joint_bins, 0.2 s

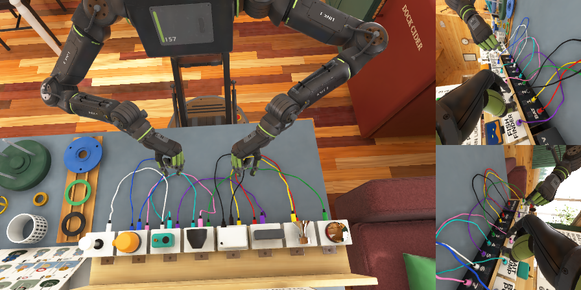R joints 37 44 -54 126 37 -52 -37, 462 -72 172, 73 0 -68, 0 100 0, 12, tips 15 28 124, 15 66 125, 6 43 74, -10 40 66, -22 39 59. L joints 68 64 -83 123 56 -31 -36, 483 154 194, 70 0 -71, 0 100 0, 12, tips 15 -27 124, 15 -66 125, 6 -43 74, -10 -40 66, -21 -39 60. Torso joints 454. Base. Camera 706 96 988, -37 -2 -93, 5 100 -4

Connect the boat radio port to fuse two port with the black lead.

124 137 130 134 131 132 128 31 128 128 128 128 128 128 128 128 128 128 128 128 128 128 128 123 149 123 135 138 143 111 33 128 128 128 128 128 128 128 128 128 128 128 128 128 128 128 128 128 128 128
